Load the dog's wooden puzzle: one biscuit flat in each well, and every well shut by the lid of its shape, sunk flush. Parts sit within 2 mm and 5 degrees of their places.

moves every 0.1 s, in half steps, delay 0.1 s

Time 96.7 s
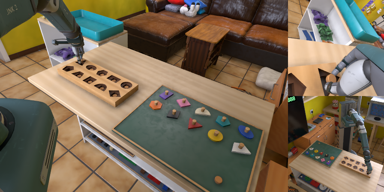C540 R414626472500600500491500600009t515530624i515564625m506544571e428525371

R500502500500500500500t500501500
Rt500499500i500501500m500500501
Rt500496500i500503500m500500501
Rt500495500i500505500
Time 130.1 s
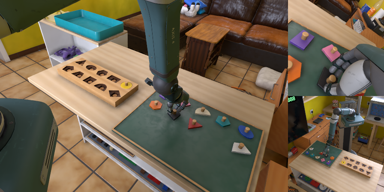C540 R534631384493599510583500556025t515527624i524566625m506567625e494496340

R501500497511518506500
R501500497508512503500
hold
hold
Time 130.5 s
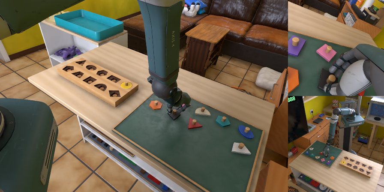C540 R534630384490597521591500542025t515527624i524566625m506567625e495496339

R500500500500500500500
hold
Rt500502500
R501502502503504501500t500501500i500499500m500499500
R503502501505506502500t500506500i500496500m500496500
hold
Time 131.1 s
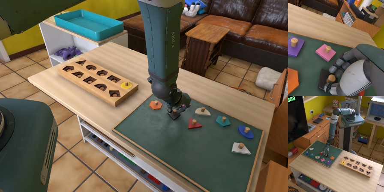C540 R534631384490597522591500541024t515528624i524566625m506567625e495497339

Rt500505500i500496500m500496500
Rt500505500i500496500m500496500
Rt500504500i500496500m500496500
Rt500505500i500495500m500496500
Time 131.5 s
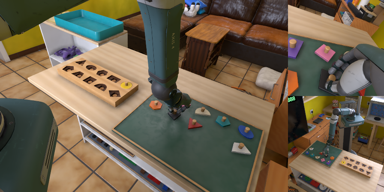C540 R534631384490597524592500539014t515533625i524562625m506562625e495497339

Rt500500499i499500500m500495500
Rt500503499i499499500m500500499
Rm500501499
hold
Ri500499499
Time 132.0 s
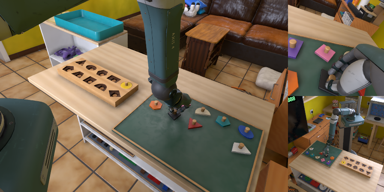C540 R534631384490597524592500539010t515535625i524560626m506560625e495497339

hold
hold
R499500503492490497500
R500500504486480493500
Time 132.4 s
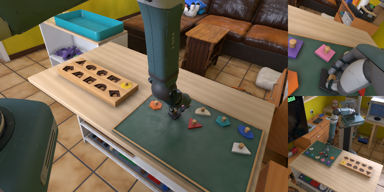C540 R534631384490597524592500539010t515535625i524561625m506561625e495497339

R500498504483474490500
R498498505481472491500
R497500503483472490500
R497500503484470487500
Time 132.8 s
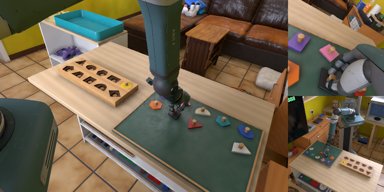C540 R534631384493599511584500555010t515535624i524561625m506561625e494496340

R497500503484470487500
R497500503486470486500
R497500503485470485500
R496500502487472484500
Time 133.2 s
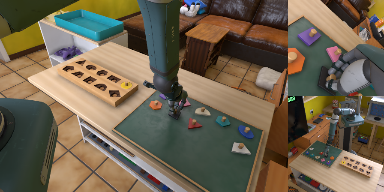C540 R534631385502600498569500572010t515535624i524561625m506561625e493496341

R496500502489474485500
R496500502490476487500
R496500502492482490500
R498500501495490493500
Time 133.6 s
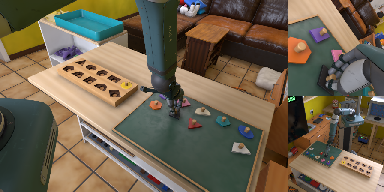C540 R534631385515598491553500585010t515535624i524561625m506561625e492496342

R500500500498496496500
hold
hold
R498500501498496496500t500503499i500497500m500498500
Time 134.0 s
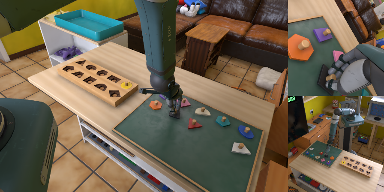C540 R534631385518598490549500587010t515536624i524561625m506561625e492496342

R498502501498492494500t500504499
R498504501m500497499
R500506500499498498500i499498499
Rt501504499
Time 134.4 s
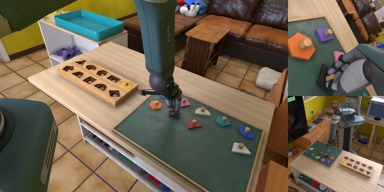C540 R534631385521597489546500589009t515536624i524560626m506560625e492496342

R499498498
R499484498
R500466500
R491446504500498500500
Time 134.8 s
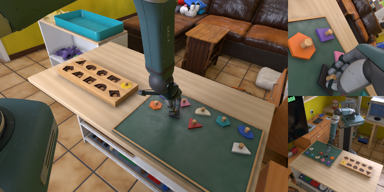C540 R534630385522597489546499589009t515536624i524560625m506560625e492495342

R478434509500496500500
R449448517499492503500
R422470526499486503500
R407486532501482502500
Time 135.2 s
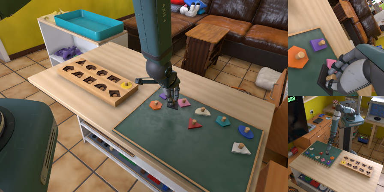C540 R528618387521597490543500590009t515536624i524560625m506560625e486485340

R404496535501482502500
R402500536501482502500
R400502535501480502500
R398500536501480502500
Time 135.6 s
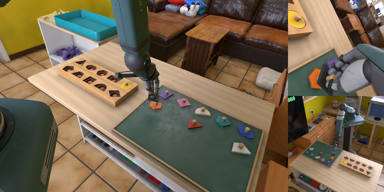C540 R508617394522597494530500595009t515536624i524560625m506560625e476481345

R398500536499480503500
R401500537499480503500
R401500537501480502500
R405504533501480502500
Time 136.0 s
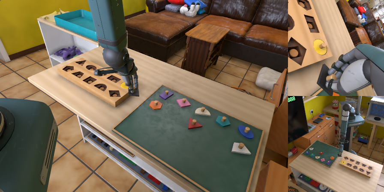C540 R487617401521598497515500599009t515536624i524560625m506560625e465480351

R416508528501484502500
R439512521501488502500
R462514513
R482512508501498502500
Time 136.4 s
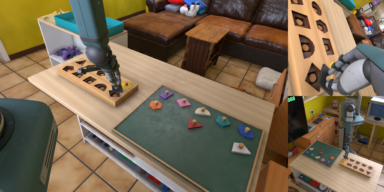C540 R471618407520598500503500600009t515536624i524560625m506560625e456481355

R493508503
hold
hold
hold
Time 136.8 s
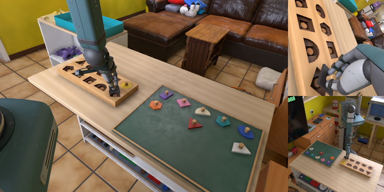C540 R469620408520598500502499600009t515536624i524560625m506560625e455483356

R501510497499498498500
R500520496498496496500
R500518496
R499512498
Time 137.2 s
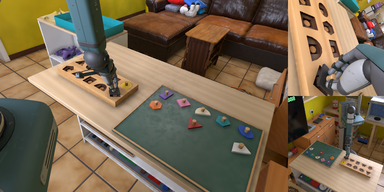C540 R469622407521598500500500600009t515536624i524560625m506560625e456485357

R500512500t499504499
R500514500
R500514500
R498512501
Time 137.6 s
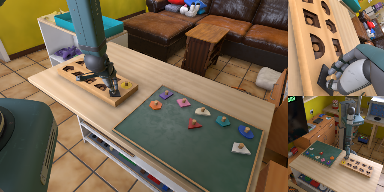C540 R469625407521598500500500600009t515536624i524560625m506560625e456487359

R498508501
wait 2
Rt500502500i500499500m500499500
Rt501500500i500500501m500499500
Rt500498500i500502500m500502500
Rt500496500i500505500m500504500
Rt500493500i500507500m500507500
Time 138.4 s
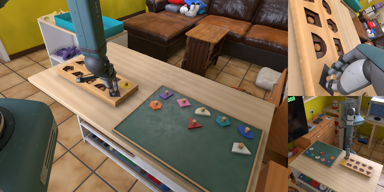C540 R468627407521598500500500600011t515534625i524560626m506560625e456489359

Ri500507500m500506500
Ri500507500m500502500
hold
R500490500
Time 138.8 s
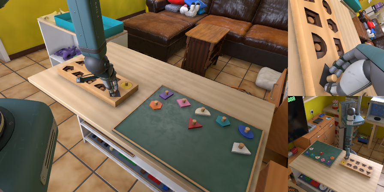C540 R468627407521598500500500600024t515528625i524567625m506567625e456489359

R500470500
R509460501501504502500i500497500
R526462505500514506500
R544474506500522511500i500497500
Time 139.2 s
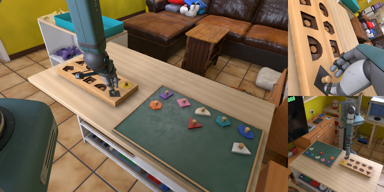C540 R469622407520598500501500600025t515528625i524569625m506566625e456485357

R555486508501530513500
R562494509502532514500i500499500
R565498510502534516500
R564500508504534516500
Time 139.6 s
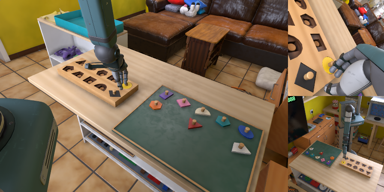C540 R479618409511599498521500598024t515527625i524566625m506566625e461482354

R565500506506534515500
R565500506508534514500
R565500506508534514500
R565500506508534514500
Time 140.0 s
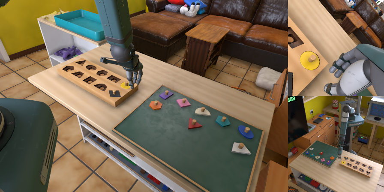C540 R492618411499600501546500589023t515527625i524566625m506566625e468485352

R567500505510534513500
R567500505512534512500
R570500506514534512500
R570500506514532512500
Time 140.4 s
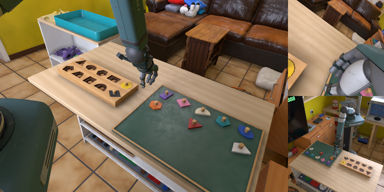C540 R506618413489599509567500574023t515527625i524566625m506566625e475488351

R569502504514532512500
R569508504515532509500
R568518502515530509500
R555524503511524506500
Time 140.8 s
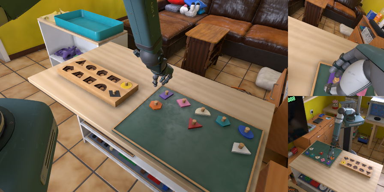C540 R518618415484597521581500558023t515527625i524566625m506566625e481492349

R535526501508514503500
R519522499504508500500
R510512498
R504506498
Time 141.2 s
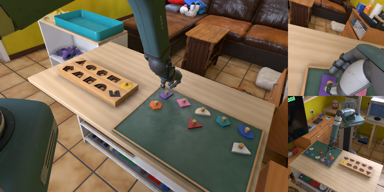C540 R528624416484594531589501545023t515527625i524566625m506566625e486499349

hold
hold
R500500500500500500500
hold
R500506500
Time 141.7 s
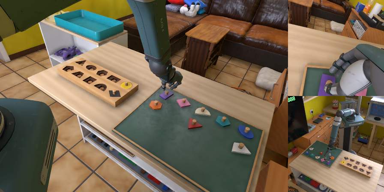C540 R529625416484594531589500545023t515527625i524566625m506566625e486500349

R502518499
R502526499
R502524499
R500516500t501506499i500496500m500495500
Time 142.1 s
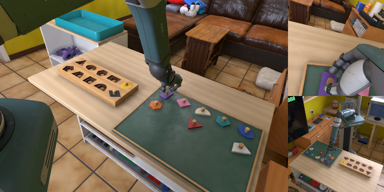C540 R529628415484594531589500545023t515527625i524566625m506566625e487503350

R499510498
Rt500505500i500495500m500495500
R502502499t500503500i500495500m500495500
Rt500503500i500495500m500495500
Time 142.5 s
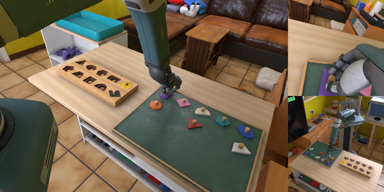C540 R529631415484594531589500545013t515533624i524561625m506561625e487505350

R500500500t500502500i500495500m500495500
Rt500501500i500499500m500499500
R498500501497496497500t500502499
R499500503489486494500
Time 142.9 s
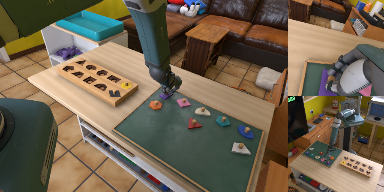C540 R529631415484594531589500545011t515532625i524559626m506558626e487505350

R499500503484478492500
R500498504483476490500
R498498505484474487500
R497498503484472487500
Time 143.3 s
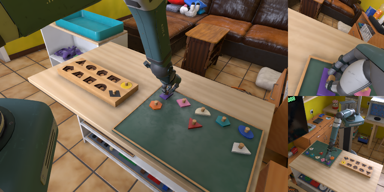C540 R529631416487598517581500559011t515533624i524559626m506558626e487505351

R497498503484472487500
R498498505485472485500
R497500503487472484500
R497500503487472484500
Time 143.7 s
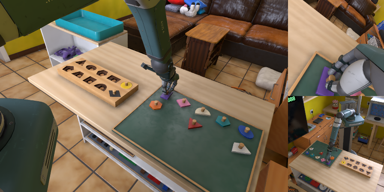C540 R529631416494600505569500573010t515533624i524559626m506558626e486505351

R496500502487472484500
R496500502489472483500
R496500502491472482500
R496500502491472482500
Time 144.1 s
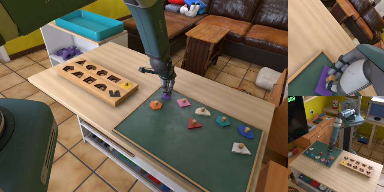C540 R529631416508600496549500587010t515533624i524559626m506558626e485505352

R496500502492472482500
R496500502492474482500
R494502500492474482500
R496502500495476483500
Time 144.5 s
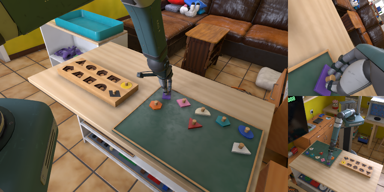C540 R529631416523597493530500595010t515533624i524559626m506558626e484505353

R496502500496482484500
R497500499498488490500
R498500501500494494500t500501500
Rt499500500i500499500
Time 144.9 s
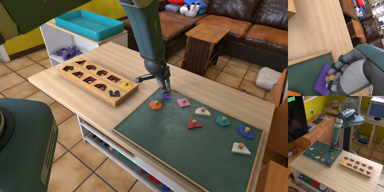C540 R529631416534594494518500598010t515533624i524559626m506558626e483504353

Rt500498500i500502500m500502500
Rt500496500i500505500m500505500
Rt500493500i500509500m500510500
Rt500495500i500507500m500507500
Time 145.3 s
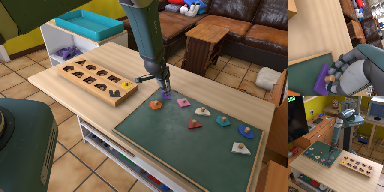C540 R528631416534594494518500598016t515530624i524562626m506561626e483505353

Rt500498500i500503500
hold
R502500499500506504500
R502498499504516514500
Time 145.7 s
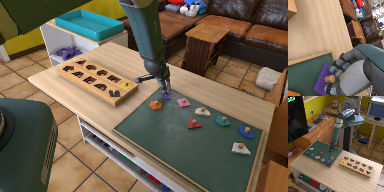C540 R528631416534594494518500598025t515527624i524567626m506567626e483505353

R504498500506524519500
R504498500507528521500
R504500500507528521500
R504498498508530520500
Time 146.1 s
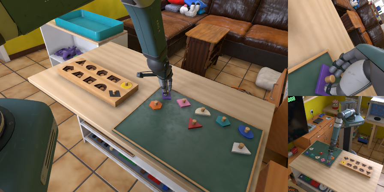C540 R529631416521598493533500594025t515527624i524567626m506567626e484505353

R504498498510530520500
R506498498510530520500
R506500498512532519500
R504500498513530516500
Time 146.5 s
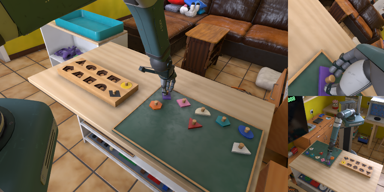C540 R529630416503600498556500583025t515527624i524567626m506567626e485505352

R503500497513530516500
R503500497515530515500
R503500497515530515500
R502502495514528514500
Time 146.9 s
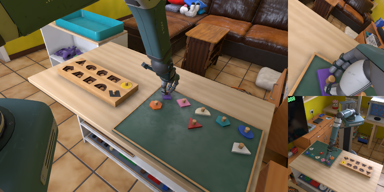C540 R529630416491599510573500568025t515527624i524567626m506567626e486505351

R500502496513522510500
R501500497509514507500
R501500497506508504500
hold
